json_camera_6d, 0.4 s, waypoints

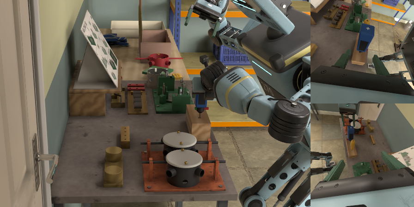R 183 -303 2039, -32 85 -42, -91 -40 -12, 110. L 175 -32 1785, -6 28 96, 100 1 6, 66. Camera 1630, 2 -93 -37
{"right": {"position": [0.183, -0.303, 2.039], "rotation": [0.269, -0.341, -0.901, -0.908, -0.403, -0.118], "gripper": 0.110}, "left": {"position": [0.175, -0.032, 1.785], "rotation": [-0.007, -0.959, 0.284, 0.998, 0.010, 0.058], "gripper": 0.066}}

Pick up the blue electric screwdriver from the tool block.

{"right": {"position": [0.183, -0.303, 2.039], "rotation": [0.269, -0.341, -0.901, -0.908, -0.403, -0.118], "gripper": 0.110}, "left": {"position": [0.174, -0.029, 1.797], "rotation": [-0.008, -0.959, 0.284, 0.998, 0.010, 0.060], "gripper": 0.066}}
